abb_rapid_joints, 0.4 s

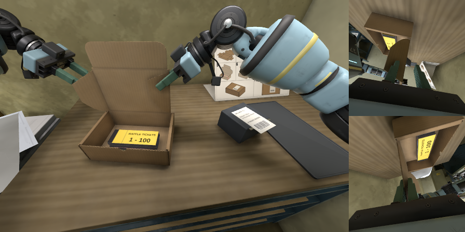R joints 129 23 -71 82 -69 66 -25, 585 32 186, 7 75 -65, -100 10 1, 7. L joints 136 44 -84 57 -40 96 -74, 613 269 187, -9 -77 -64, 99 -12 1, 39. Torso joints 284. Base. Head -1 40. Camera 236 -1 354, 77 -1 -64, -2 -100 0
T_ROB_R: MoveAbsJ [128.6,23.2,-70.6,82.1,-68.7,66.1,-25.1], vmax, fine, tool0;
T_ROB_R: g_MoveTo 7.3;
T_ROB_L: MoveAbsJ [136.3,44.5,-84.1,56.8,-40.4,95.6,-74.1], vmax, fine, tool0;
T_ROB_L: g_MoveTo 39.4;
Set_torso [283.8];
Set_base [0.0,0.0,0.0];
Set_head [-1.0,39.8];

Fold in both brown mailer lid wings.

T_ROB_R: MoveAbsJ [128.7,23.6,-70.8,82.8,-69.5,64.9,-23.1], vmax, fine, tool0;
T_ROB_R: g_MoveTo 0.0;
T_ROB_L: MoveAbsJ [135.8,45.1,-83.3,66.4,-40.9,89.3,-68.2], vmax, fine, tool0;
T_ROB_L: g_MoveTo 60.4;
Set_base [0.0,-0.1,0.0];
Set_head [-1.0,39.7];
